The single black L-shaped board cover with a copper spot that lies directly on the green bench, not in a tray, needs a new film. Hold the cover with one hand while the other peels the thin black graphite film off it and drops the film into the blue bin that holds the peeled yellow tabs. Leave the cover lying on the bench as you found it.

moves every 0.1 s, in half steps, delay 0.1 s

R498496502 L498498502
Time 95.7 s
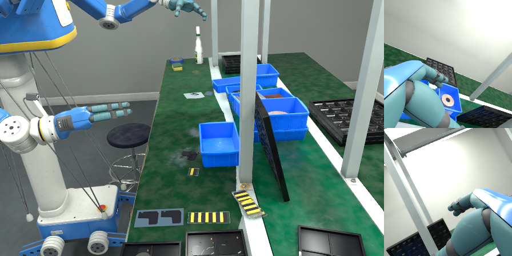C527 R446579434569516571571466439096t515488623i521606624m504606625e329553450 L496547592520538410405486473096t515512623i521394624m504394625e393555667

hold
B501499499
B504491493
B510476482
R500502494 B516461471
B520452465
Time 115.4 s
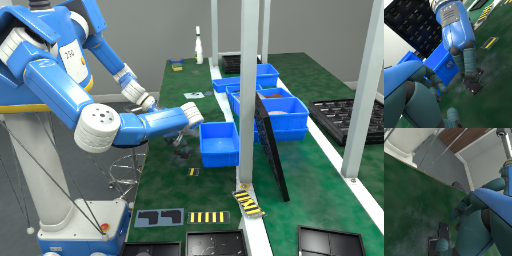C527 R479656507515596523423497563024t516520607i516574608m506543574e437588430 L470651526518598495406519527018t517476607i517430607m506456574e413616615

R508500496502460496500 L506518470
R506502496502462496500 L506516472502500504500
R506502498502462496500 L506514476502500504500
R506502500500462496500 L504512480
R506502500500466496500 L502508484500500502500
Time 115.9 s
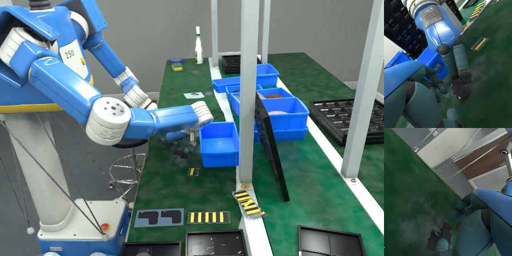C527 R480657506510595529408498538024t516520607i516574608m506543574e441587436 L472655520515599497405515528018t517476607i517430607m506456574e415618609

R504500502500476496500 L502504490
R502500500500486498500
R498498502
hold
hold
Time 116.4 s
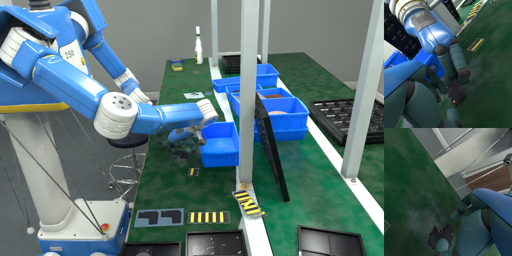C527 R481658506506595530402500521024t516520607i516574608m506543574e445586441 L472657518514599497405514528018t517476607i517430607m506456574e416618606

hold
hold
R504502504500496500500t500501500i500499500 L500500500500492502500e504500490
R510508510500488498500 L502504498500482502500
R514512512500482498500 L506506496500478502500
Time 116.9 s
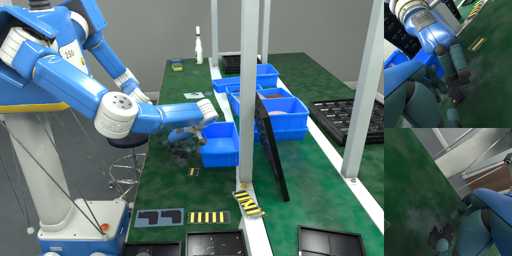C527 R482658507506595531402500518023t516520607i516573608m506543574e446586443 L473657518513599497404513523018t517476607i517430607m506456574e416619605

R512514508500482500500 L506508494500482502500
R508514502500486500500 L508508494500488502500
R506512500500490500500 L508510494
R504510500 L508510496
R502510500 L506510496
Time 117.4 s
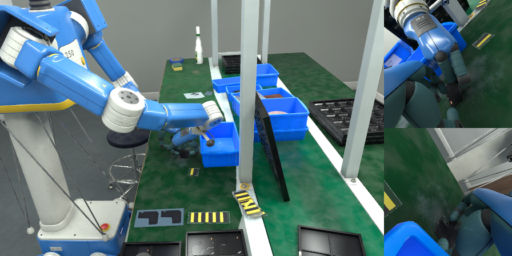C527 R484662508502595531400500508022t516521607i516573608m506543574e448586449 L474660517512599498402512514018t517476607i517430607m506456574e415620600

R500510500 L504510496
R498510500t501506500i501494500 L502508498
Rt500505500i500499500 L502506500
Rt500504499i500496499m500500498 L502506500
R502506498t500506498i501492498m500500497 L502506500
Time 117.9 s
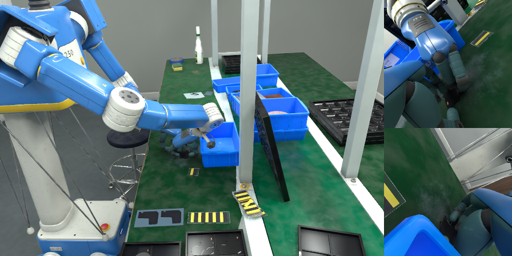C527 R484663508502595531400500507017t517525606i517572607m506544574e448587452 L476662516512599498402512515018t517476607i517430607m506456574e415620599

Rt501508497i502489497m500500497 L502506500
Rm500500497 L500504500
Rt501505499i501493499m500500497
Rt501502500i501496500m500500497
Rt500500501i500498500m500500497
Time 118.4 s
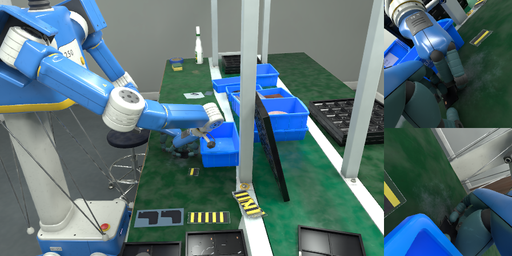C527 R485663508502595531400500507014t517527605i517569606m506544569e448587452 L476663516512599498402512515017t516476606i517430607m506456574e415621599

hold
hold
Rm500500501 Lt501500501
L502500500502502500500
L504498498502506500500
L506498498
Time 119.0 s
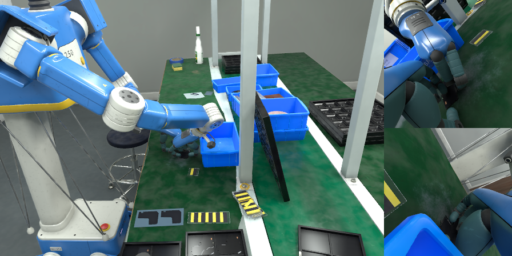C527 R485663508502595531400500507015t516526606i517569606m506544568e448587452 L476663516512599499402512515018t517476606i517430607m506456574e416620599

L508498498500504500500t501500500
L510496498
L510496498
hold
L504498498
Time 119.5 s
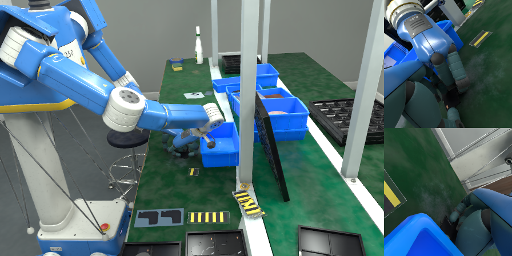C527 R485663508502595531400500507015t516526606i517569606m506544568e448587452 L478663516512599499402512518018t517476607i517430607m506456574e417620599

hold
hold
L502498500
hold
L502498498
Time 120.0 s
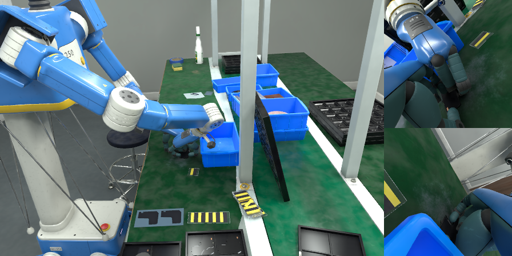C527 R485663508502595531400500507015t516526606i517569606m506544568e448587452 L478663515512599498402512518018t517476607i517430607m506456574e417620599

Lt499500500
L502498498
hold
Rt501502500i500496500m500500501 L502498500t500499499
L504498500
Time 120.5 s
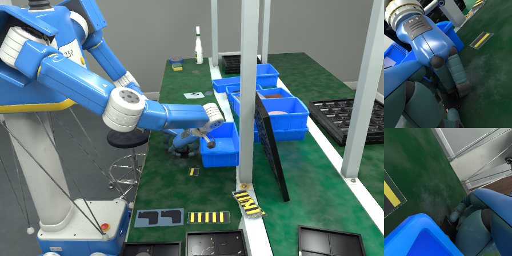C527 R485663508502595531400500507015t516526606i517569606m506544568e448587452 L479663515512599498402512518019t517477607i517430607m506456574e418620598

L504498498t500498499
L504496498
hold
L504498498
hold
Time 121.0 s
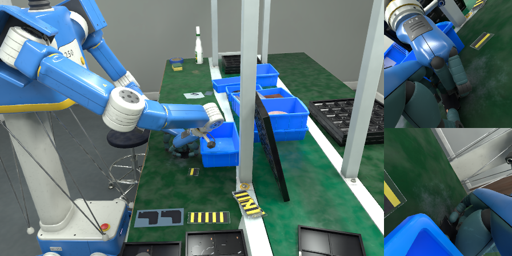C527 R485663508502595531400500507015t517526606i517568606m506544569e448587452 L479662515512599498402512518019t517477607i517430607m506456574e418620598

L504498498
Lt501497499
L504496498
L504496498
L504494496
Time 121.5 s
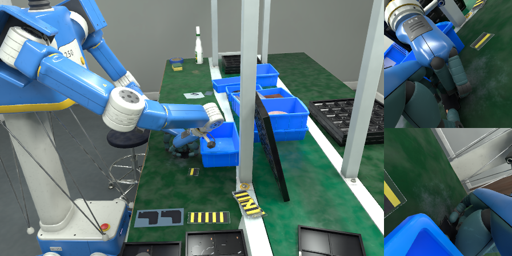C527 R485663508503595531400500507015t517526606i517568606m506544569e448587452 L479662515512599499402512518019t516477607i517430607m506456574e418620598

L504494496t501496498
L502494498t500499499
Lt500501500
Lt500502501
hold
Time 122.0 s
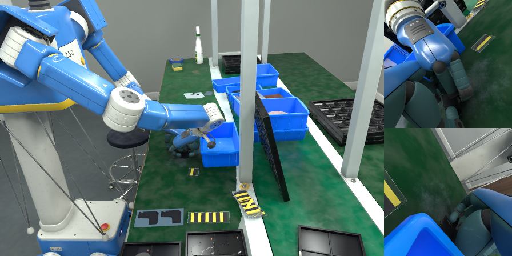C527 R485663508502595531400500507015t517526606i517568606m506544569e448587452 L480661514512599498402512518016t517474605i517430607m506456574e419619598

hold
hold
hold
hold
hold
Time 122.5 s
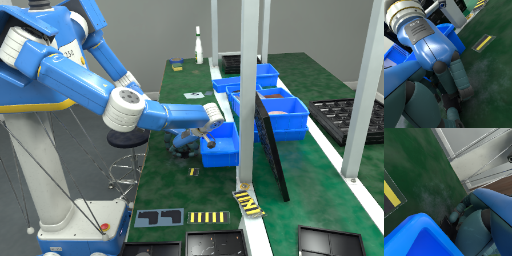C527 R485663508502595531400500507015t517526606i517568606m506544569e448587452 L480661514512599498402512518017t517475606i517430607m506456574e419619598

hold
L498500504500504500500
L494500508500506500500e504494518
L492502512500506500500
L490502512
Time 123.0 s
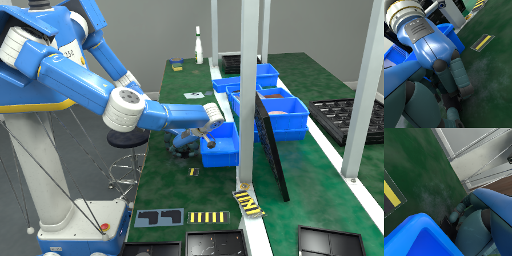C527 R485663508502595531400500507015t517526606i517568606m506544569e448587452 L479662515512599498403512520017t517475606i517430607m506456574e419619600

L492504508
L496504504
L502502500
L504500500
L504498498
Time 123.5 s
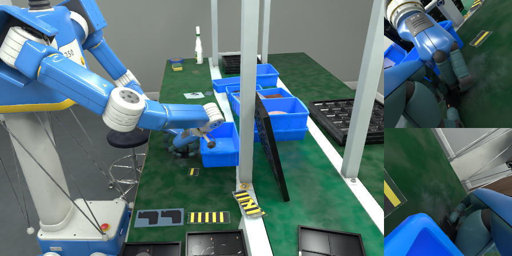C527 R485663508502595531400500507015t517526606i517568606m506544569e448587452 L478663516512599498403512521017t517475606i517430607m506456574e418619601

L504498500
L502498498
L502498498
L502498498
hold
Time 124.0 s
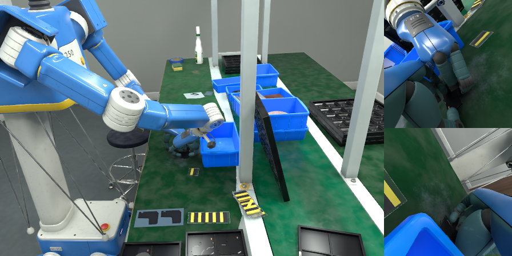C527 R485663508502595531400500507015t517526606i517568606m506544569e448587452 L479663516512599498403512521018t517476606i517430607m506456574e418619601

L502498498
L504498498
hold
L504496496t500499500
hold
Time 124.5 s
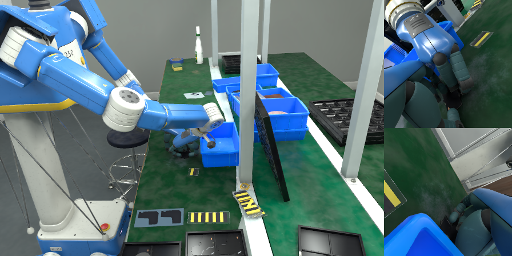C527 R485663508503595531400500507015t517526606i517568607m506544569e448587452 L479663516512599498403512521019t517477607i517430607m506456574e419619600

L504498496t500498499
L504498498
L504498498t500497499
Lt500497499
L504498496
